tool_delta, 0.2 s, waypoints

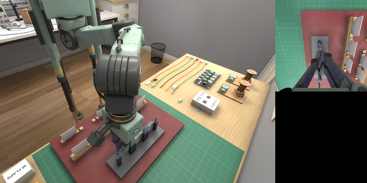R -24 390 206, 0 100 0, -73 0 68, 0. Base. Camera 487, 3 66 75, 100 -4 0

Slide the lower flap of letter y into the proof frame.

R500500510500501501500 B500500500
